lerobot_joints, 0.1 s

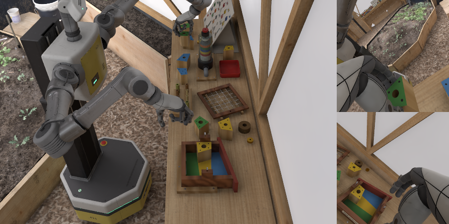R joints 65 85 -32 111 93 -80 24, 612 -382 343, 0 0 -100, 94 34 0, 66, tips 12 10 134, 25 92 135, 7 92 135, -11 43 71. L joints 79 91 -73 106 131 -112 -129, 448 472 175, 0 0 -100, 97 24 1, 45, tips 13 -19 134, 26 -82 136, 7 -77 135, -11 -46 60. Torso joints 646. Base. Camera 888 -1270 1268, -23 69 -69, 97 25 -7
{"right_j1.pos": 65.2, "right_j2.pos": 85.3, "right_j3.pos": -31.9, "right_j4.pos": 110.5, "right_j5.pos": 92.8, "right_j6.pos": -80.2, "right_j7.pos": 24.1, "right_grip.pos": 63, "right_thumb_x.pos": 12.0, "right_thumb_y.pos": 10.1, "right_thumb_z.pos": 133.8, "right_index_x.pos": 25.2, "right_index_y.pos": 91.8, "right_index_z.pos": 135.4, "right_middle_x.pos": 6.7, "right_middle_y.pos": 91.8, "right_middle_z.pos": 135.0, "right_ring_x.pos": -10.9, "right_ring_y.pos": 43.5, "right_ring_z.pos": 71.1, "left_j1.pos": 78.8, "left_j2.pos": 90.8, "left_j3.pos": -73.3, "left_j4.pos": 106.0, "left_j5.pos": 130.7, "left_j6.pos": -112.1, "left_j7.pos": -128.9, "left_grip.pos": 43, "left_thumb_x.pos": 13.3, "left_thumb_y.pos": -18.6, "left_thumb_z.pos": 134.0, "left_index_x.pos": 25.8, "left_index_y.pos": -81.9, "left_index_z.pos": 135.5, "left_middle_x.pos": 7.2, "left_middle_y.pos": -77.4, "left_middle_z.pos": 135.5, "left_ring_x.pos": -10.8, "left_ring_y.pos": -46.4, "left_ring_z.pos": 60.0, "t1.pos": 645.7, "forward.pos": 0.0, "left.pos": 0.0, "turn_left.pos": 0.0}

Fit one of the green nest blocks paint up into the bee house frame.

{"right_j1.pos": 65.3, "right_j2.pos": 85.3, "right_j3.pos": -31.9, "right_j4.pos": 110.5, "right_j5.pos": 92.8, "right_j6.pos": -80.2, "right_j7.pos": 24.1, "right_grip.pos": 63, "right_thumb_x.pos": 11.5, "right_thumb_y.pos": 9.8, "right_thumb_z.pos": 133.8, "right_index_x.pos": 25.2, "right_index_y.pos": 91.8, "right_index_z.pos": 135.4, "right_middle_x.pos": 6.7, "right_middle_y.pos": 92.0, "right_middle_z.pos": 135.0, "right_ring_x.pos": -10.9, "right_ring_y.pos": 43.6, "right_ring_z.pos": 70.8, "left_j1.pos": 81.2, "left_j2.pos": 87.5, "left_j3.pos": -72.8, "left_j4.pos": 106.7, "left_j5.pos": 135.5, "left_j6.pos": -107.8, "left_j7.pos": -117.2, "left_grip.pos": 29, "left_thumb_x.pos": 15.3, "left_thumb_y.pos": -41.5, "left_thumb_z.pos": 129.0, "left_index_x.pos": 24.6, "left_index_y.pos": -69.8, "left_index_z.pos": 133.4, "left_middle_x.pos": 6.7, "left_middle_y.pos": -66.2, "left_middle_z.pos": 132.2, "left_ring_x.pos": -10.8, "left_ring_y.pos": -46.5, "left_ring_z.pos": 59.9, "t1.pos": 644.9, "forward.pos": 0.1, "left.pos": 0.0, "turn_left.pos": 0.0}
